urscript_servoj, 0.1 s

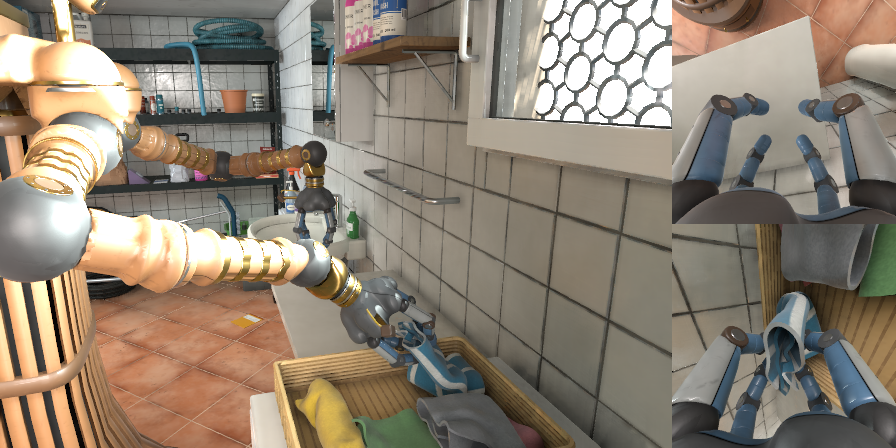R joints 93 86 -115 125 23 -39 -67, 653 -499 163, 77 -3 -64, -43 72 -54, 20, tips 0 -21 176, 19 2 175, 1 19 175, -20 -2 176. L joints 50 69 -85 109 72 -101 -9, 646 219 164, 0 0 -100, -42 91 0, 64, tips 0 42 179, 42 0 179, 0 -42 179, -42 0 179. Torso joints 359. Base. Camera 253 -1242 611, 29 92 -25, 95 -30 -1
servoj([1.6202, 1.4974, -2.0147, 2.1800, 0.3980, -0.6880, -1.1730]) # right
rq_move(228) # right
set_thumb([0.000, -0.021, 0.176]) # right
set_index([0.019, 0.002, 0.175]) # right
set_middle([0.001, 0.019, 0.175]) # right
set_ring([-0.020, -0.002, 0.176]) # right
servoj([0.8746, 1.2103, -1.4833, 1.8981, 1.2507, -1.7577, -0.1560]) # left
rq_move(171) # left
set_thumb([0.000, 0.042, 0.179]) # left
set_index([0.042, 0.000, 0.179]) # left
set_middle([0.000, -0.042, 0.179]) # left
set_ring([-0.042, 0.000, 0.179]) # left
set_torso([0.359])
set_base([0.000, 0.000, 0.0000])

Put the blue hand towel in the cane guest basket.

servoj([1.6399, 1.4939, -2.0382, 2.1934, 0.3924, -0.6845, -1.1758]) # right
rq_move(248) # right
set_thumb([0.000, -0.013, 0.172]) # right
set_index([0.007, 0.000, 0.168]) # right
set_middle([0.000, 0.008, 0.168]) # right
set_ring([-0.005, 0.000, 0.168]) # right
set_middle([0.001, -0.042, 0.178]) # left
set_ring([-0.042, 0.000, 0.180]) # left
set_base([0.000, 0.000, -0.0001])
